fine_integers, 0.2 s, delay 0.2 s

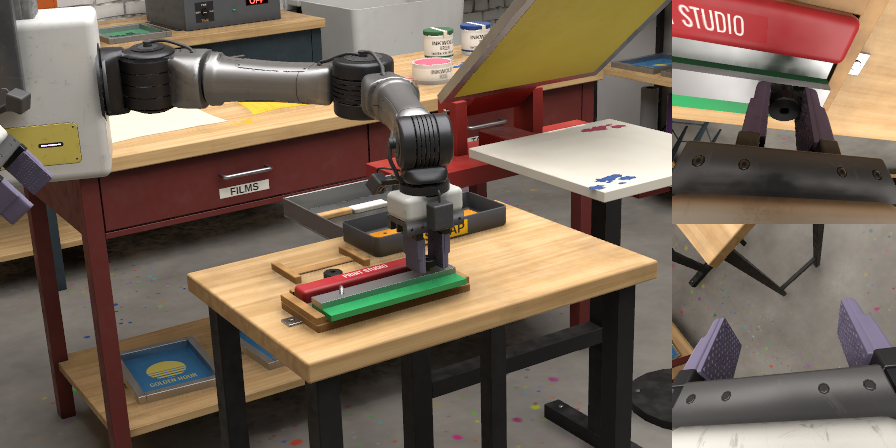R 492 57 198, 5 63 -77, 98 -19 -9, 94. L 525 593 53, 0 0 -100, -32 95 0, 27. Camera 1975 241 608, -94 15 -32, 17 98 -6
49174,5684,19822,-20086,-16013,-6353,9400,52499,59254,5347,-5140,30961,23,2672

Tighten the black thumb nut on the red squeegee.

49167,5711,19831,-20072,-16016,-6358,9400,52472,59308,5354,-5419,30917,34,4172
